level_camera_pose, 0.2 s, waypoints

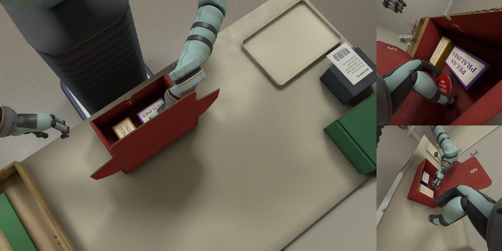R -318 795 217, 8 99 -12, 99 -6 15, 30, tips 12 18 104, 17 61 105, 3 61 105. L -57 934 271, 14 97 -20, 81 0 59, 61, tips 13 -3 105, 18 -76 106, 3 -77 105. Base. Camera 966, 1 96 29, 100 -1 0
R421699304508599488599494515030t500500500i500500500m500500500 L486733318514597480581500559061t500500500i500500500m500500500 B500500500

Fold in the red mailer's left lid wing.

Ri500501500 L485726319514597480581500559062
